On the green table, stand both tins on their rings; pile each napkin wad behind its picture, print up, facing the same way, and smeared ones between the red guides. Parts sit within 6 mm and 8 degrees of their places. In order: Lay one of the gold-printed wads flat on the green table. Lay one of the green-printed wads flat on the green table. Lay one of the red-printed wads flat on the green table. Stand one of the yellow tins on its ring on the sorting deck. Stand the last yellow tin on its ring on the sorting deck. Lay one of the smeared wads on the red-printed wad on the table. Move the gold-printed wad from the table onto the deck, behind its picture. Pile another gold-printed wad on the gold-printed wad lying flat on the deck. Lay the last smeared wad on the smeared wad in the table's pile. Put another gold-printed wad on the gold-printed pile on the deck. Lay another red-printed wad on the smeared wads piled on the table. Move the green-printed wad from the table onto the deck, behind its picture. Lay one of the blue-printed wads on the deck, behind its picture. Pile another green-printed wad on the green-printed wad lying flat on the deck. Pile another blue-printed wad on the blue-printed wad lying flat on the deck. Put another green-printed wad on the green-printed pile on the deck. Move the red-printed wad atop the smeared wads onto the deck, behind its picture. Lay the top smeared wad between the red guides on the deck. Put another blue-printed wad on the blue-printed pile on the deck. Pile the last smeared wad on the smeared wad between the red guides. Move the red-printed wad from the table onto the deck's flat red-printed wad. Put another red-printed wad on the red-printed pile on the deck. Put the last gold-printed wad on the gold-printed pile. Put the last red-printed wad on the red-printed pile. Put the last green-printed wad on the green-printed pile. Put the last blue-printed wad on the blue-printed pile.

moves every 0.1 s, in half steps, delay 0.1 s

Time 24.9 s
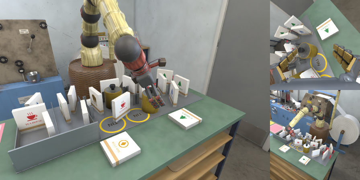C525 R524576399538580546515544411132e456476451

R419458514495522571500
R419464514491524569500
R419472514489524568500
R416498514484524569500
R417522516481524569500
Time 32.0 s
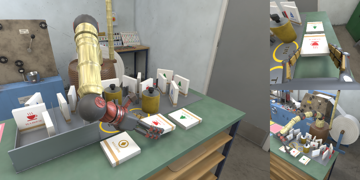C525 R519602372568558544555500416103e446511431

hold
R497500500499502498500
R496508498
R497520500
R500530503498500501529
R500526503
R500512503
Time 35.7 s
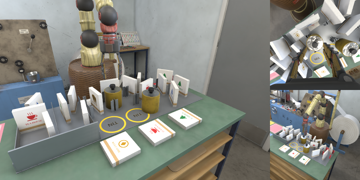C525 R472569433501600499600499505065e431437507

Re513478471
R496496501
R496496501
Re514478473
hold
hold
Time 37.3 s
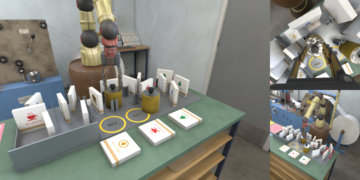C525 R472584432501600500600499505056e436442498

R498496501500500500460
R498496501500500500460
R498498501500500500466
hold
R497498500
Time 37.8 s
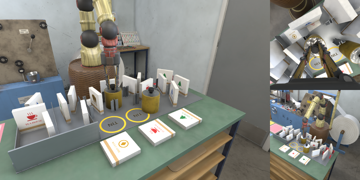C525 R472584432501600500600499505029e436442498

hold
hold
R497492500
R497482500
R497452500
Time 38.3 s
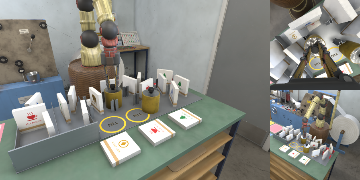C525 R472584432501600500600499505028e436442498

R499418498
R498390501
R497372500
R500376490
R503398475500502500500
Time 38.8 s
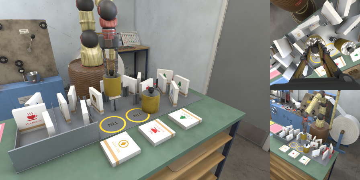C525 R472560432501600500600499505028e430436509

R506436444500504500500
R509462413499506498500
R510486394500508500500
R510498389497508500500
R510520389497506500500
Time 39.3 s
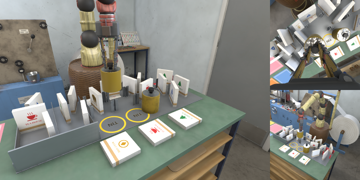C525 R474550412500600502600500500028e432436500

R508538396497506500500
R505568421497506500500
R505588449
R501584479499502498500
R499562496
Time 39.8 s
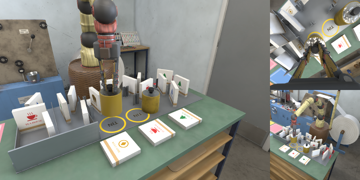C525 R477569390500600501600500496028e440449477

R500532503
R499512506
hold
hold
hold
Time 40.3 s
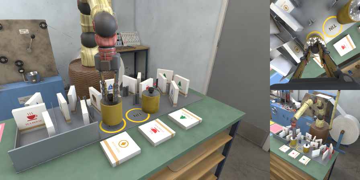C525 R477577389501600501600499495028e441453473

hold
hold
R500490503
hold
R501490502
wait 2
R497496505497500500500
R495502507
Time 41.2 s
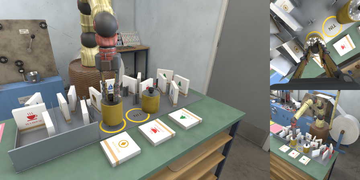C525 R477577389501600500600499495028e442453473

R497514505
R498530501500500500537
R500528500
R500512503
hold
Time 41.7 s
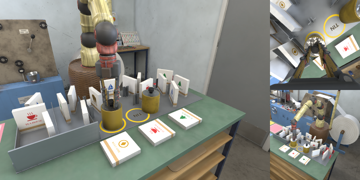C525 R477584389501600499600499495031e442455471

hold
hold
hold
hold
R498498501
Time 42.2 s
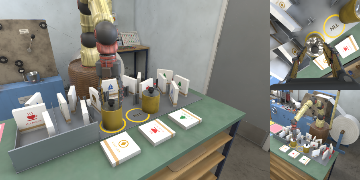C525 R477584390501600499600499495065e443455471

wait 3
R498486501
R500472503
R503438507500506500500
R514412517500514500500
R542416533500534500500
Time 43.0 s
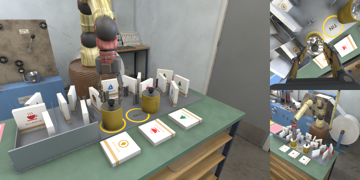C525 R477578390501600499600499494065e442453474

R571444553500556500500
R598478570500576500500
R611500580502588499500
R616510583502592499500
R614510583502592499500
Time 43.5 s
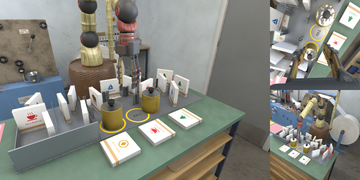C525 R498566405501600498581499441065e448447485

R600508576500584497500
R582506563500570497500
R551502541502544496500
R524500520502522496500
R505498506
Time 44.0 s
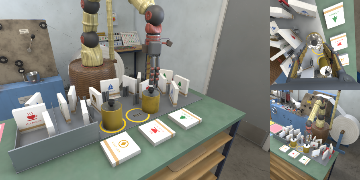C525 R523569423500600499526499403065e458449490

hold
hold
R497498500500500500500
hold
R497500500
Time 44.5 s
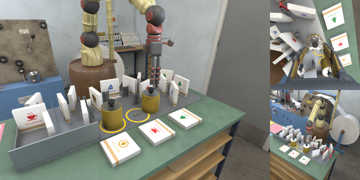C525 R524569424501600499522499403065e459449490

R494508499
R494528499
R496546501
R496554501
R497550500500500500460
